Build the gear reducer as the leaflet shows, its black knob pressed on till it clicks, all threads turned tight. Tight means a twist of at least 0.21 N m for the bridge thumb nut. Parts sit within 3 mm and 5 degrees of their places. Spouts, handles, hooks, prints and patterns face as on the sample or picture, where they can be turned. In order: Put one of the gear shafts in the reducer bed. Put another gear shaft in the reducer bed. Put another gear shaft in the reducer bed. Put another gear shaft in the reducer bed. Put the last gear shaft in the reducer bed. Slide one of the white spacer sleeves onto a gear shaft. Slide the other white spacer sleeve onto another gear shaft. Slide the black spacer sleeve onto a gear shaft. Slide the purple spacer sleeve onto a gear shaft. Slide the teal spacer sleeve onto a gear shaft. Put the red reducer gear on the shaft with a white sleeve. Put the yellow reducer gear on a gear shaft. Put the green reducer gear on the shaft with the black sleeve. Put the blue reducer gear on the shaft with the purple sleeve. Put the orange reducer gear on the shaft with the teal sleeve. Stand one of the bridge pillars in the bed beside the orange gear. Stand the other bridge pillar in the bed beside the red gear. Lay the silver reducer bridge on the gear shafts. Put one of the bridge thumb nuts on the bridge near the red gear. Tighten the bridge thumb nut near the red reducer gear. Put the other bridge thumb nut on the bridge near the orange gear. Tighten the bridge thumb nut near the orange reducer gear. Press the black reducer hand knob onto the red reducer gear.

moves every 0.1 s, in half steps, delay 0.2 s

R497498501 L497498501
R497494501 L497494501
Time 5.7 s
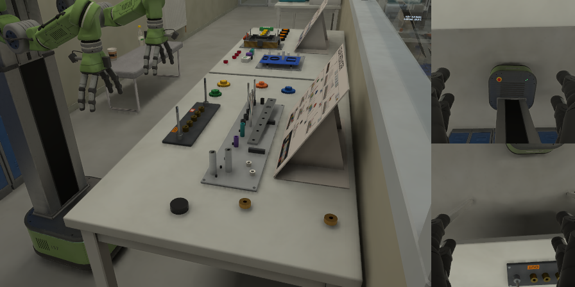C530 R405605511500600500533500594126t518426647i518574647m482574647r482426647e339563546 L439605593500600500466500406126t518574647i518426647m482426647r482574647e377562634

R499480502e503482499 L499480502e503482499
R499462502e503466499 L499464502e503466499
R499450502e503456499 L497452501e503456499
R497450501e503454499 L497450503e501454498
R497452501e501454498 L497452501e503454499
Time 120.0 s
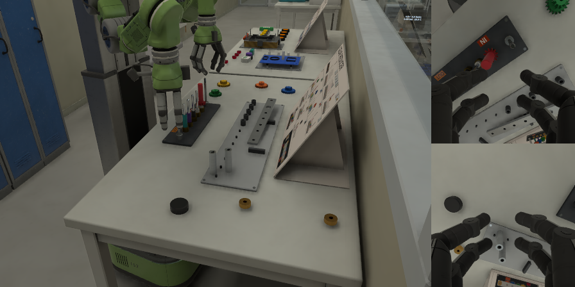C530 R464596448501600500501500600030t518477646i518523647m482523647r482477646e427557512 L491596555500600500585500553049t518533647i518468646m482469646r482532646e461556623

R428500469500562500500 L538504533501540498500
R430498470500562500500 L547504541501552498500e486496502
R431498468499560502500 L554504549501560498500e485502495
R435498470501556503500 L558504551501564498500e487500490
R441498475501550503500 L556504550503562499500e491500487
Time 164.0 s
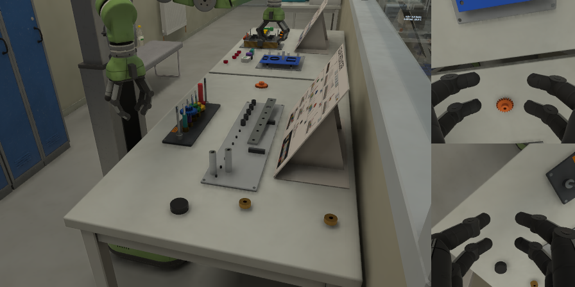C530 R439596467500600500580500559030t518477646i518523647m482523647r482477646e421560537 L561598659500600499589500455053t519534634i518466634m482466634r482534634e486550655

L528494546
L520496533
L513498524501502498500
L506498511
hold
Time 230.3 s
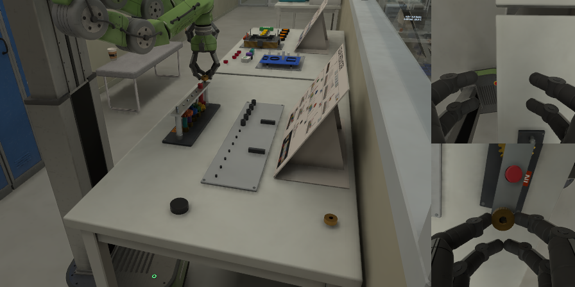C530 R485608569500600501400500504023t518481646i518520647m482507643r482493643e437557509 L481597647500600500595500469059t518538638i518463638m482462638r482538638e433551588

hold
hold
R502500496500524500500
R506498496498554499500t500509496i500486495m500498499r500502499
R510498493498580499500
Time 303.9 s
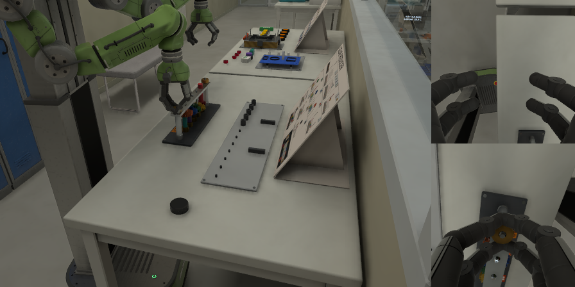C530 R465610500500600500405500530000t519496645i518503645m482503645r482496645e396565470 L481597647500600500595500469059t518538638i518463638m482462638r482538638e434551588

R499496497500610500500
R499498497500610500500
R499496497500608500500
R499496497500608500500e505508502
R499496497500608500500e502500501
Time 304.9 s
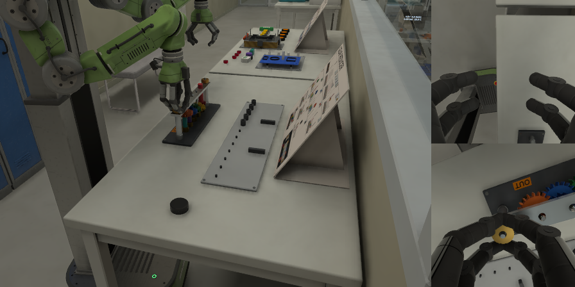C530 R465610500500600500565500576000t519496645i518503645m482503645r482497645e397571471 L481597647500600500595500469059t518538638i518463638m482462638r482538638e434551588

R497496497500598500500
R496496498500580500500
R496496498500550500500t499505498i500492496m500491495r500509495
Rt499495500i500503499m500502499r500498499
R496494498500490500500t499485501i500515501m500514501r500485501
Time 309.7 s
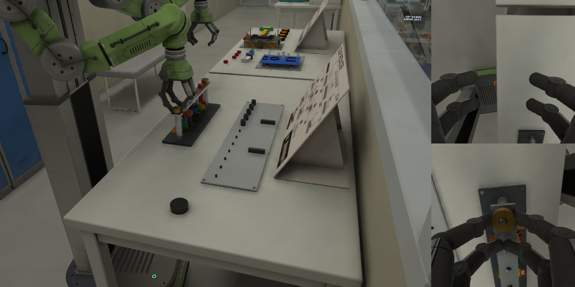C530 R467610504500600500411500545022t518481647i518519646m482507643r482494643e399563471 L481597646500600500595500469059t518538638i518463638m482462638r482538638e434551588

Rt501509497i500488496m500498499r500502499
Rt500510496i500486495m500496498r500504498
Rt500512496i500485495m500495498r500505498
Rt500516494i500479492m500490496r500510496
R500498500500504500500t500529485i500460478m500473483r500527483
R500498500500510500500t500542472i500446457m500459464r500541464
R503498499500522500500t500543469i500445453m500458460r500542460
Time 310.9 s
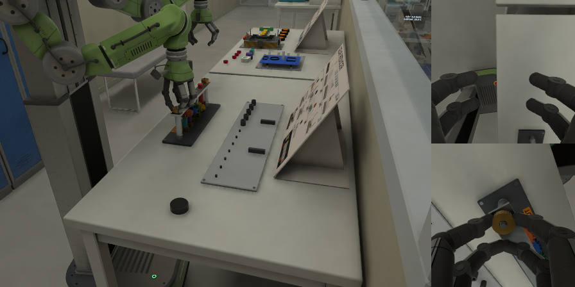C530 R468610502500600500438500578018t518483645i518518645m482505641r482496641e400565472 L481596646500600500595500469059t518538638i518463638m482462638r482538638e434551588

R509496495500558500500
R508498497500544500500
R507496499501526498500
hold
hold
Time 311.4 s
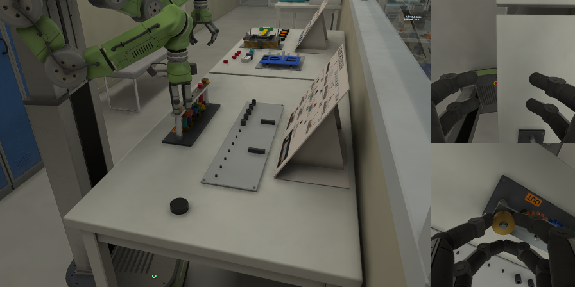C530 R468610500499600500480500598018t518483645i518518645m482505641r482496641e400567472 L480596646500600500595500469059t518538638i518463638m482462638r482538638e434551588

Rt498539472i500448454
R527492499t498523484i500464472m500465472r500535472
R528494497499498497500t499496503i500492497m500492496r500508496
R528494497499496497500t499479509i500513505m500512504r500488504
R526494496499496497500t498476509i500515504m500516504r500484504
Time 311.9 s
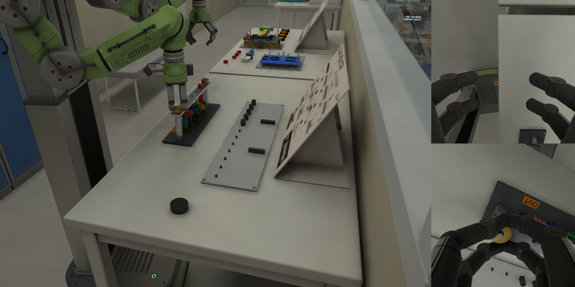C530 R466611501499600501484499599000t521501637i518506642m482505642r482496642e399567472 L479596647500600500595500469059t518538638i518463638m482462638r482538638e434551588

R525496494499496497500
Rt497479507
R526498487497494497500t497478507
Rt496475507
R526498487500494496500t496471508i500501500
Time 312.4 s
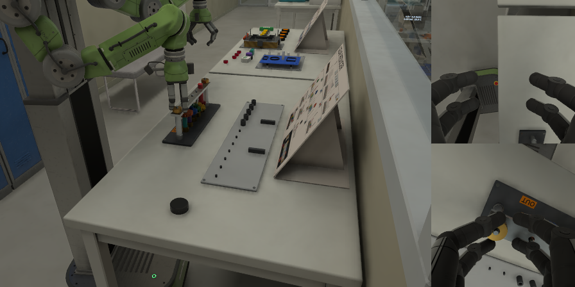C530 R466610502499600501483499599009t522496640i518521646m482520646r482481646e400567472 L480596647500600500595500469059t518538638i518463638m482462638r482538638e434551588

R526498487500494496500t495467508
Rt495464508
R529500485497494497500t495461507
Rt494458507
Rt494457506
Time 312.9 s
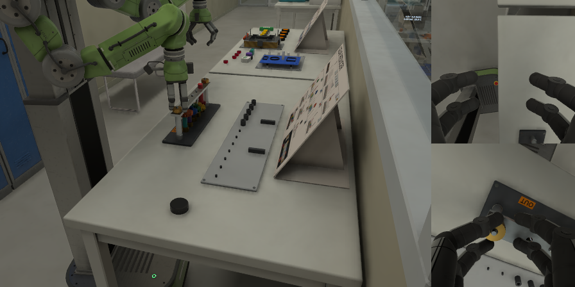C530 R465610503498600501482499598013t521493640i518522646m482521646r482480646e400567472 L480596647500600500595500469059t518538638i518463638m482462638r482538638e434551588

Rt494458506
Rt499501501r500499500
Rt503522500m500501501r500498501
Rt503526499
Rt502516498
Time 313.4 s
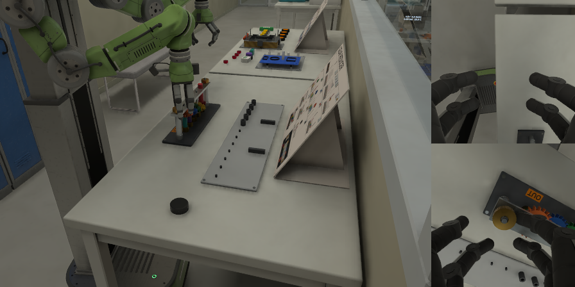C530 R470610500499600500480500598056t515451648i518523646m482521646r482480646e401567473 L482597646500600500595500469059t518538638i518463638m482462638r482538638e434551588

Rt501507499
Ri500500501m500501500
R499500497
R496500498t500503500i500498500m500497500r500503500
Rt500505500i500495500m500495500r500505500
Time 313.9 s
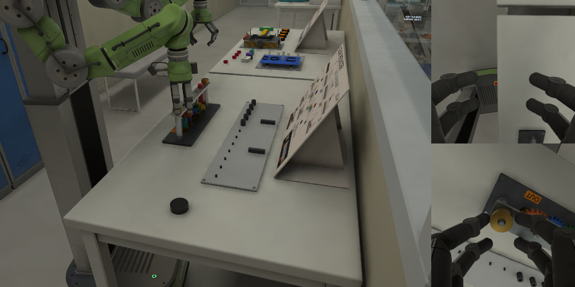C530 R469610501500600500480500598029t519477647i518522647m482522647r482478647e400567473 L480596647500600500595500469059t518538638i518463638m482462638r482538638e434551588

Rt500505500i500495500m500495500r500505500
Rt499500500i500495500m500495500r500505500
Ri500500499m500495500r500505500
Rt500500499m500495500r500505500
Ri500501500m500495500r500505500
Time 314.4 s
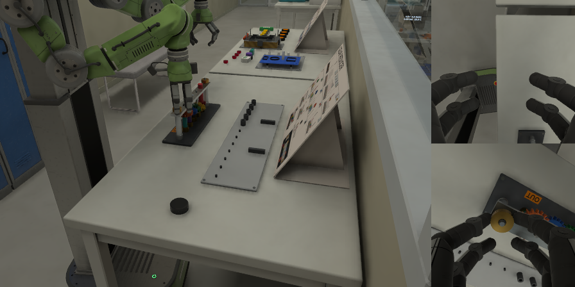C530 R469610501500600500480500598024t519479647i518520647m482517647r482483647e400567472 L481597646500600500595500469059t518538638i518463638m482462638r482538638e434551588

Rm500495500r500505500
Rm500495500r500505500
Rm500495500r500505500
Rm500495500r500505500
Rt500508498i500488496m500489495r500511495
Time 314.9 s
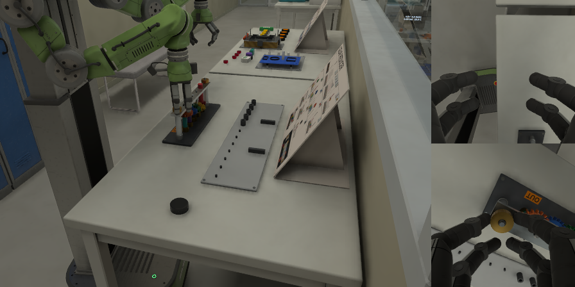C530 R469610501500600500480500598026t518479647i518520647m482509647r482491647e400567472 L481596646500600500595500469059t518538638i518463638m482462638r482538638e434551588

Rt500526488i500463481m500467477r500533477
Rt500540475i500448460m500453454r500547454
Rt500543470i500446452m500451447r500549447
R501498498500512500500i500446452m500451448r500549448
R502498496500524500500i500446453m500451449r500549449
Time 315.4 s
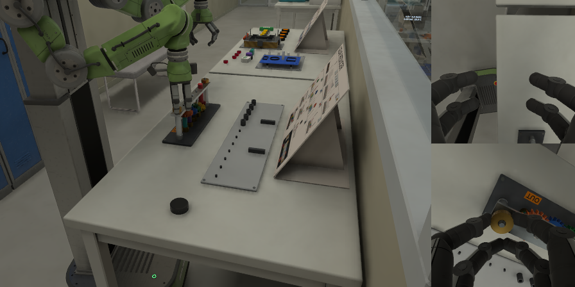C530 R469610501500600500480500598020t518481646i518517646m482505645r482496645e400567472 L481597646500600500595500469059t518538638i518463638m482462638r482538638e434551588

R502496495501530498500
R502496495501534498500
R502496495500530500500
R502498496500524500500
hold
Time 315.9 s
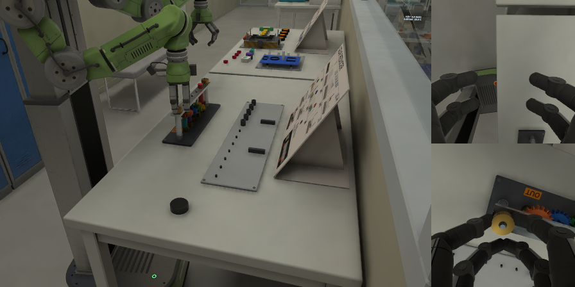C530 R468610500500600500500500600018t518483645i518517645m482504644r482496644e399568472 L481596646500600500595500469059t518538638i518463638m482462638r482538638e434551588

hold
hold
R503496499500498500500t500523489i500466482m500469479r500531479
R503496499500496500500t500501500i500499500m500499500r500501500
R503498499500496500500t500499500i500501500m500501500r500499500
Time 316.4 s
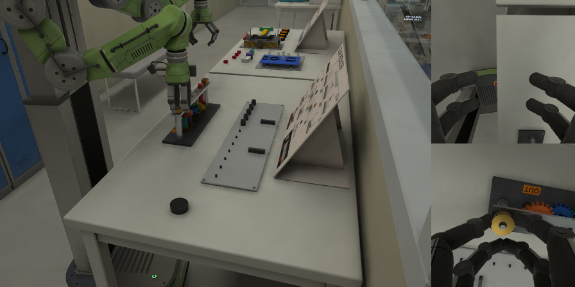C530 R468610500500600500509500600018t518483645i518517645m482504644r482496644e400569472 L481596646500600500595500469059t518538638i518463638m482462638r482538638e434551588

R501498498500496500500t500499500
Rt500499499i500500499m500501499r500499499
Rt500498499i500501499m500501499r500499499
Rt500494500i500504500m500509500r500491500
Rt500494501i500504500m500514501r500486501
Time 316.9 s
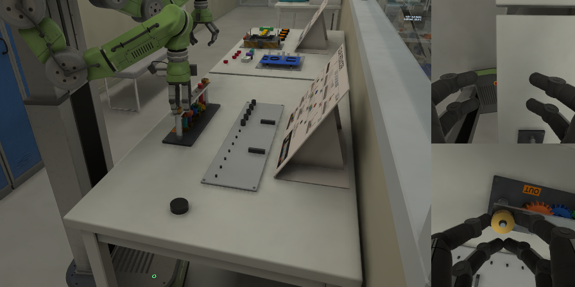C530 R469610500500600500505500600025t518479645i518521646m482507645r482493645e400568473 L481597646500600500595500469059t518538638i518463638m482462638r482538638e434551588

R500500500t500497502m500513502r500487502
R500500500500498500500t501500501i500500501m500509501r500491501
R503500499500496500500t501503501m500504501
R503500499501494498500
Rt500502500i500499500
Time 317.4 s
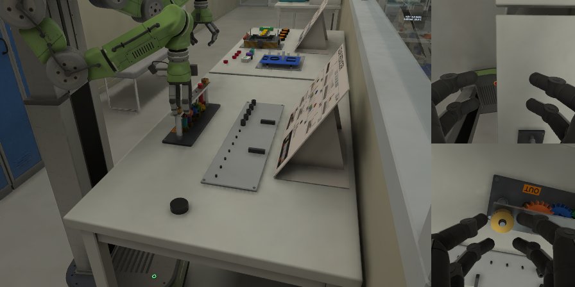C530 R469610500500600500504500600034t518474647i518524646m482521646r482479646e401568473 L481597646500600500595500469059t518538638i518463638m482462638r482538638e434551588

R498500499498498499500
hold
Rt500505500i500495500m500495500r500504500
hold
Rt500505500m500495500
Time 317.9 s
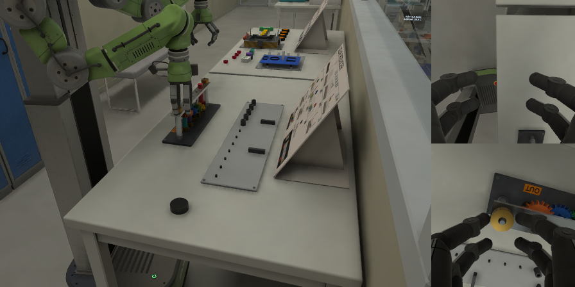C530 R470610500500600500502500600030t519477647i518523646m482523647r482477646e401568473 L481597646500600500595500469059t518538638i518463638m482462638r482538638e434551588

Rt500500499i500499500m500495500r500504501
Ri500500499m500495500r500504501
Rm500495500r500505500
Rm500495500r500506500
Rt500500501i500501501m500495500r500506500
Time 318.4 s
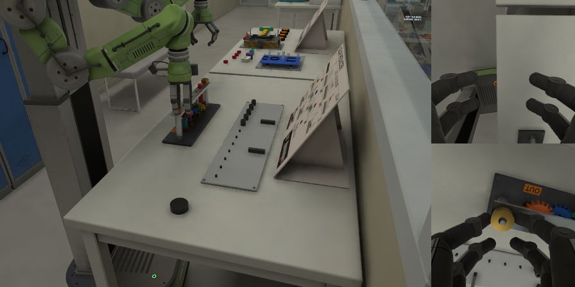C530 R469610500500600500502500600026t519479647i518521647m482515647r482483647e401568473 L481597646500600500595500469059t518538638i518463638m482462638r482538638e434551588

Rm500495500r500506500
Rm500494500r500506500
Rm500494500r500506500
Rt500510496i500488496m500489494r500512494
Rt500528487i500464482m500467477r500534477
